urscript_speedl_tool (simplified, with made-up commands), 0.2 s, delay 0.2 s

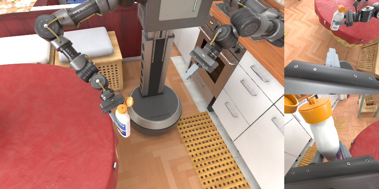R -57 711 406, 54 47 -70, -79 0 -61, 45. L 217 540 536, -59 75 -31, -50 -3 87, 0. Camera 851, 3 78 62, 100 -4 0

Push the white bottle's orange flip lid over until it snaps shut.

right: speedl(in_tool([0.039, -0.211, 0.068, 0.25, -0.02, -0.09]), a=5)
right: rq_move(176)
left: speedl(in_tool([0.034, 0.041, 0.090, -0.02, -0.09, 0.08]), a=5)
left: rq_move(255)
